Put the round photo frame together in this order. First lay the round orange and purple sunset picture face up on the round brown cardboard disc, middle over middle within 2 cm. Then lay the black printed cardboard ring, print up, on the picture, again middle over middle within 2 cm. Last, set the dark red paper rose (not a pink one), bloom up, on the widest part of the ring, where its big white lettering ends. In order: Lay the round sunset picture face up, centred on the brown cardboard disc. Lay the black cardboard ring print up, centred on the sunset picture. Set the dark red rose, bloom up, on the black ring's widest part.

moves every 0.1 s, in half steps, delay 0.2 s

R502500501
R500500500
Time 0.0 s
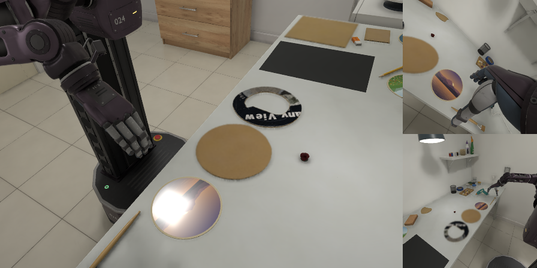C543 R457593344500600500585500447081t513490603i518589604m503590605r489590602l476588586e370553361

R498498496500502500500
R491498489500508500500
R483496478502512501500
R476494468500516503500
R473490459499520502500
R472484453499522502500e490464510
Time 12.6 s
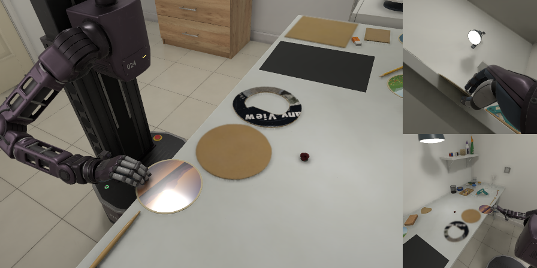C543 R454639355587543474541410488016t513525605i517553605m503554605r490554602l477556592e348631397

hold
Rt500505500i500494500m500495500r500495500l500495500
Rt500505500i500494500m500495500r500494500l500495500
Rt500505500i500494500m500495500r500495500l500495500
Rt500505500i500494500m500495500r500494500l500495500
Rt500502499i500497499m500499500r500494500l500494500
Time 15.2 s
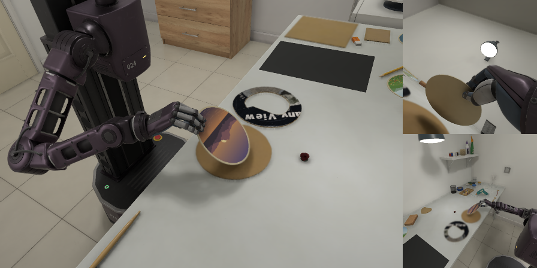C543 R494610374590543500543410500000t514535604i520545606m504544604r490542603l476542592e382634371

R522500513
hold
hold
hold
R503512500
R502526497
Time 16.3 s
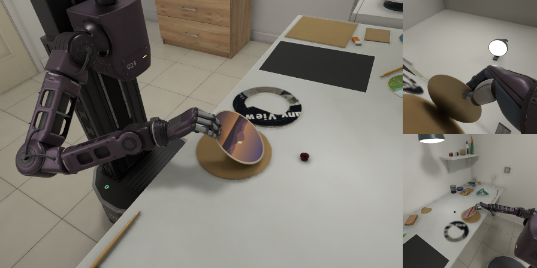C543 R498621375588548505548412503000t514535604i519544606m504544604r490541602l476542592e383633369

R483546500500500514500t500515494m500499500
R487538501500500514500
R490530500501500513500
R494518501
R499508502499500504500
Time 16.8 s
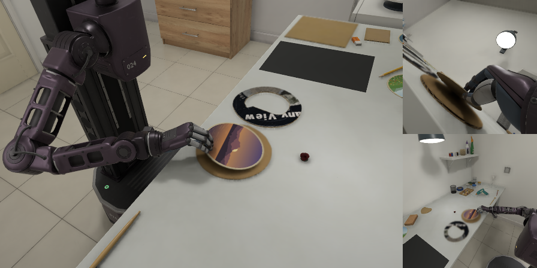C543 R493632375581558504558419503000t514533605i519544605m504544605r490542602l476542592e378630369

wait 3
Rt500509497i499494498m500499500r500498499
Rt500501500i500499500m500499500r500499500
Rt500498500i500502500m500502500r500502500l500502500
Rt500496500i500504500m500505500r500505500l500505500
Rt500495499i500509499m500509500r500511500l500515501
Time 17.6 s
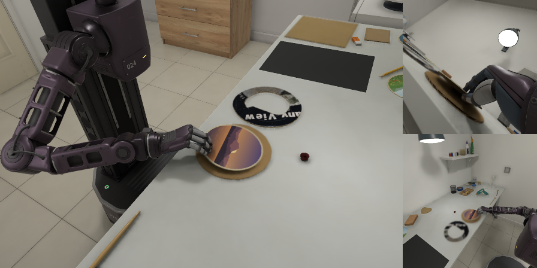C543 R493633375581559504559419503002t514531605i519545606m504545605r490542603l476542592e378630369

Rt499494499i499510499m500507500r500511500l500511500
Rt499496500i499506500r500507500l500507500
Rt499499500i499502500l501502499
R500500500500500503500i499499500
R499500502501500506500t500501500
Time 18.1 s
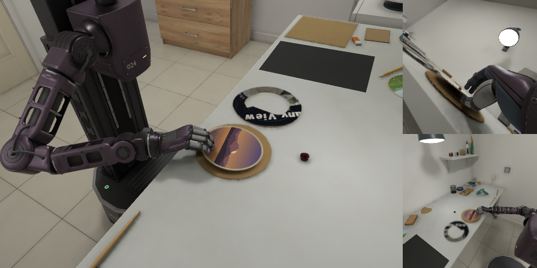C543 R493633375580559504559420503018t513524605i518555605m504553605r490554603l476554592e378629369

R497500500499500512500
R496498502498500520500
R494496501497500528500
R492498501499500529500
R487498501499500526500
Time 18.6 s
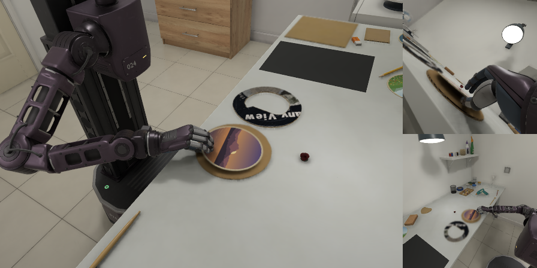C543 R492633375574568504567426504016t512525605i518553605m504553605r490554603l477555592e378623365

R483500500499500519500
R481500499500500514500
R481500499500500514500t500501500
R486492500500500514500
R489480502500500514500
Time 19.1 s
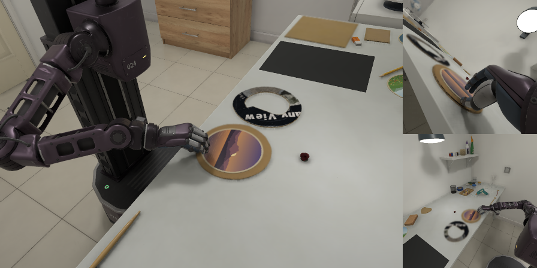C543 R488633375560580503580440504016t512525605i518553605m504553605r490554603l477555592e377613361

R493462503498500516500
R497440500499500519500
R499436502499500519500
R499448502500500514500
R500470503499500509500
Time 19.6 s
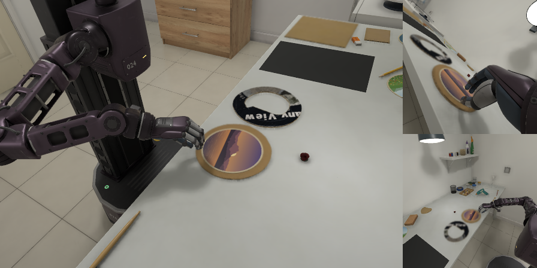C543 R485625374548588503587452504015t513526605i518553605m504553605r490554603l477555592e379605358

hold
hold
hold
Rt500499500i500502501
Rt500491501i500510502m500494497r500496498l500499500
Rt500479502i498523502m501485481r501484486l503490495
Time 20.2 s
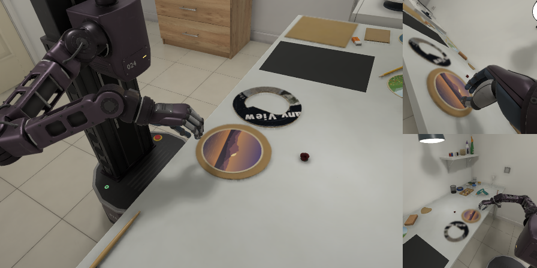C543 R485620374543590502590457504016t513526605i518554605m504553605r490554603l477555592e381605358

Rt500469500i496530499m501483467r501480471l505480483
Rt500472498i495526497m502490464r501485459l505479467
Rt500482496r500495468l502488466
Rm500499491r500500484l500498477
Rm500500496r500501495
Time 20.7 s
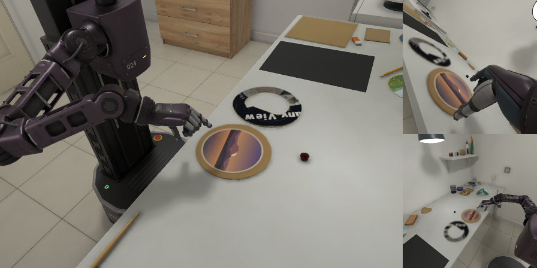C543 R485620374543590502590457504056t513493604i513587605m505536566r491533562l482532561e381605358

Rr500501497l501500498
Rt500499500m500501498r501500498l500500498
Rr501500498
R502500504502500501500l500500498
R507500510504500501500
R516502519508502499500e517506497
R525502530514502498500e526504494
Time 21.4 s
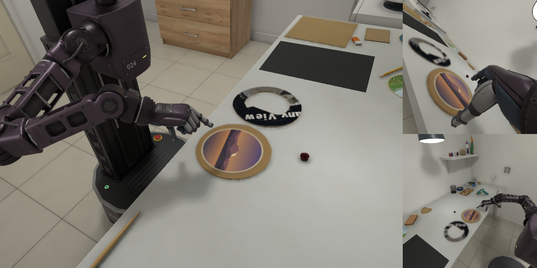C543 R485620375543590503590457504060t512489603i512587604m505536562r492534555l482533551e382606357

R533502540516502499500e536504491
R538502549518500498500e544504490
R544502558518500498500e553500488
R546500567520500499500e563492488
R547498572517498500500e571480489
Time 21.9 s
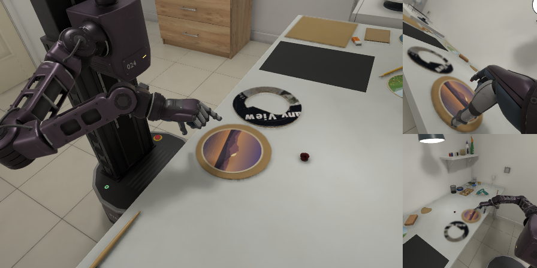C543 R492621384544589514590456497061t512489603i512588604m505536562r492534555l482533550e392607355

R543498577516498502500e571472489
R540498578512496504500e575460492
R534498573508498503500e571448494
R528500564505498503500e567436499
R521504554501500506500
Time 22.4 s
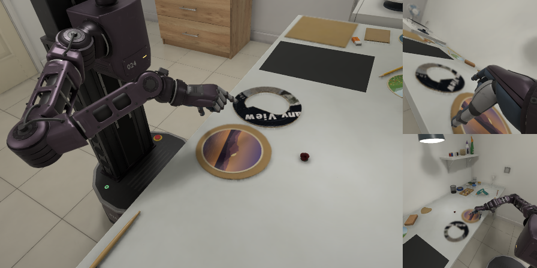C543 R503620402542587526590458493061t512489603i512588604m505536562r492534555l482533550e411599353

R514506542
R508506530497502505500
R504506518495504504500
R503506510493504503500
R502504504494504501500
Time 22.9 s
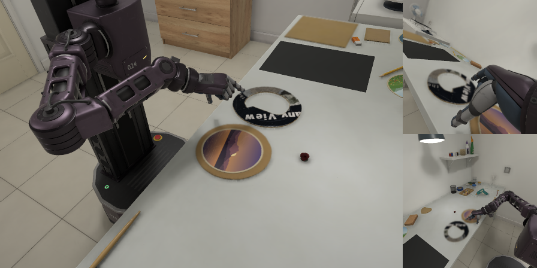C543 R507621413540588526592461493061t512489603i512588604m505536562r492534555l482533550e422594354

R503502500496504502500e514382508
Re520332519
R500500497497502500500
hold
hold
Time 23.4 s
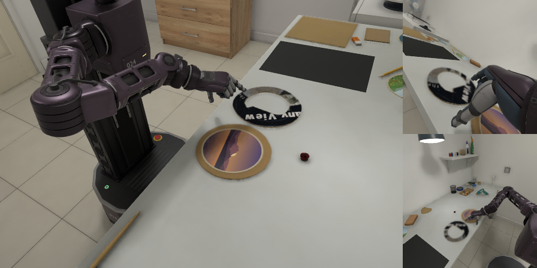C543 R508622414540589522592461492061t512489603i512588604m505536562r492534555l482533550e426574357

hold
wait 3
R499500502
R498500503
hold
hold
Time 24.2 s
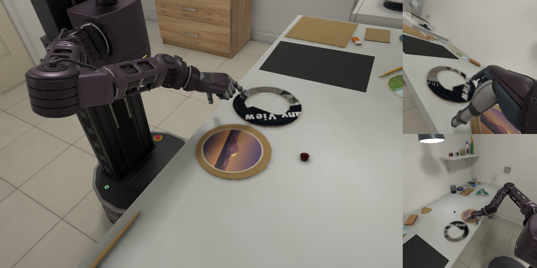C543 R507622413539589521592462491061t512489603i512588604m505536562r492534555l482533550e426574357

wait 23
R503502507498504503500t500504501i500498501
R506506512497506508500t500510500i500491498
R512510521496512512500t500515495i500488494
R517514527496516517500t500515489i500487489
R520516531494518518500t500511490i500492492
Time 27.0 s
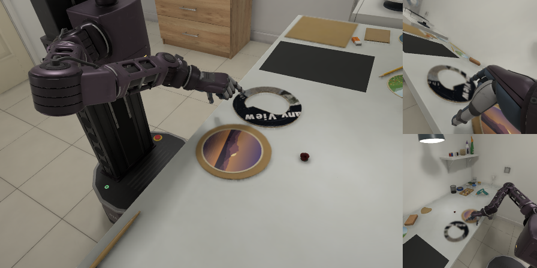C543 R508623415537591519593465489051t513495604i512581605m505536562r492534555l482533550e431572359

R520516531493520520500t500504499i500496499m500500499l500500499
R520516531493520520500t500500498i500498495m500501500l501500500
R520516531493520520500t500501498i500500499m500501500
R518518530493518520500t500506496i501495498m500500499r500500499l500500499
R518518530493518520500t500500498i500500498m500499500r499500500l499500500e558480556
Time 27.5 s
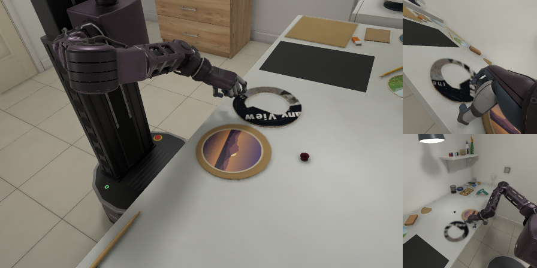C543 R512628421524597510595479475033t513508596i513569595m505537562r492534555l482533550e448567369

R520516531493518520500t500500499i500499498l499500500
R520516531493520520500t500503500i500496498m500500499r500500499l500500499
R518518530495520521500t500500499i500502500m500500501r500500501l501500500
R517520527494516518500t500503499i500497498m500500499r500500499e543492557
R512524521496512512500t500498498i500503499m500500501r500500501e531490546
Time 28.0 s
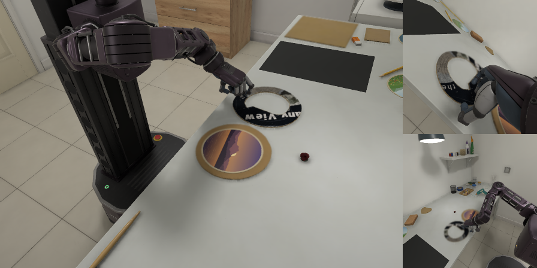C543 R517632428508600502591494460028t513511593i513566592m505537562r492534555l482533549e461564383

R506526512498506506500t500498499e520496531
R499526504e512506514
R500522500
R499514502
hold
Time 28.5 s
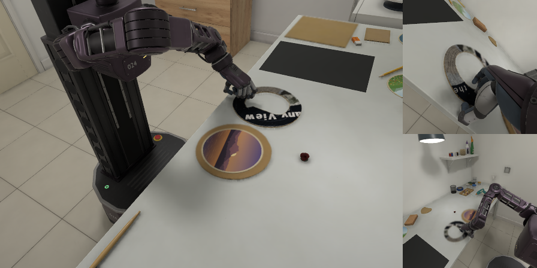C543 R518638431500600500589500453030t513510591i513569591m505537562r492534555l482533550e467564390

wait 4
R500498500
hold
hold
hold
Rt500504499i500495500
hold
Rt501505499
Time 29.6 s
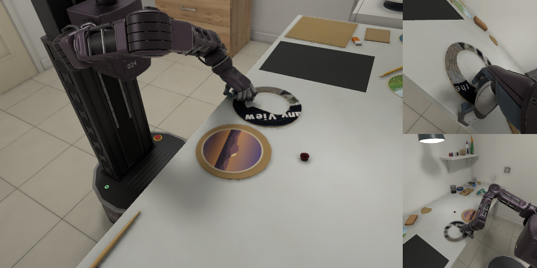C543 R518640431500600500589500454030t513510591i513568591m505537562r492534555l482533550e467564390

Rt501504500i501495500
Ri501495500
Rt500502500
Rt500500501i500499500
Rt500501500i500498499m500500499r500500499
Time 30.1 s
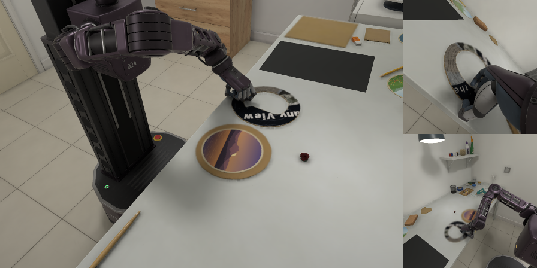C543 R518640431500600500589500454021t514515590i514561591m505537562r492534555l482533550e467564390

Rt500503499i500495498m500500497r500500498l500500498
R500502503t500505498i501494498
Rt500506498i501492498m500500497r500500497
R499504502m500500497l501500498
Rr500500498
R500502500m500500497r500500498l501500498
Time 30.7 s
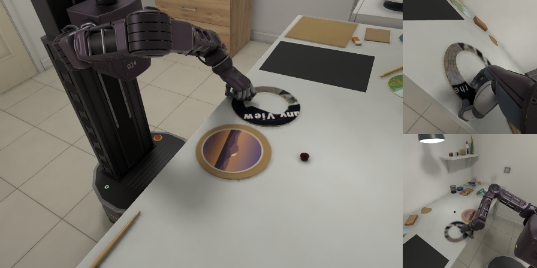C543 R519640431500600500589500454021t514515591i514561591m505537558r492533552l482533547e467565390

hold
Rm500500497r500500498l500500498
hold
Rm500500498r500500498l500500498
hold
R499498502
R499494502m500501499r500501499l500501499
R499484502
R499468502
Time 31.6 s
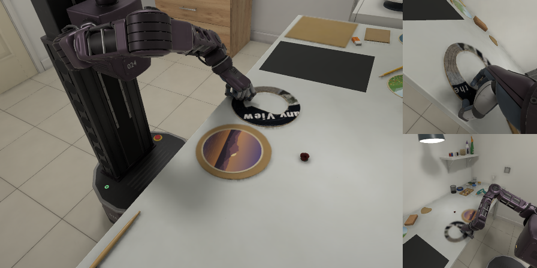C543 R519639431500600500589500454021t514515591i514561592m505537553r492533548l482533544e467564390

R497454498
R487452481r499501499l500501500
R475458460
R457476433
R445494415
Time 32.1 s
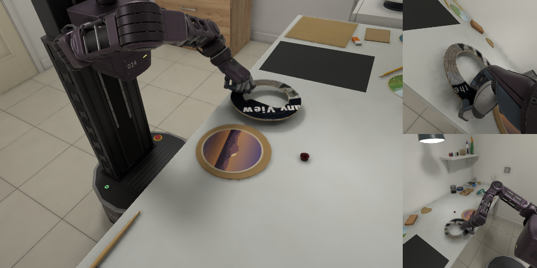C543 R516630427500600500589500454022t514516591i514561592m505538553r491535547l482535543e461558386

R438506404
R436510403r500501500e409504428
R436508403
R440506405
R442506412
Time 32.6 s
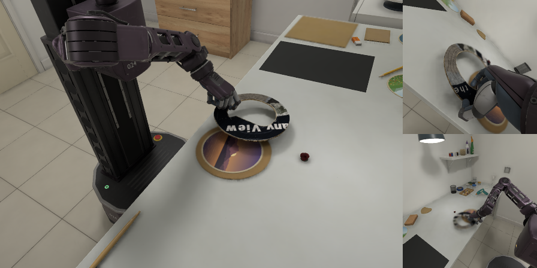C543 R501630404500600500589500454022t514516591i514561592m505538553r491535547l482535543e439559368

R449506420
R461504441e424536466
R475504463
R489502485
R498500496
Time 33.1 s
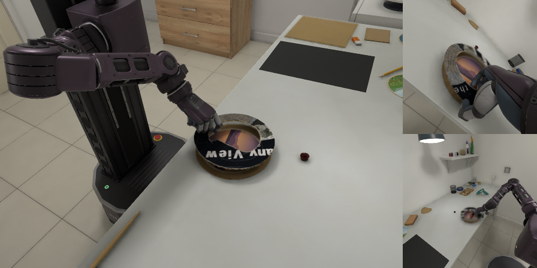C543 R490632386500600500589500454022t514516591i514561592m505538553r491536547l482535543e418566357

hold
hold
hold
R499508502
R500518503
R502524501
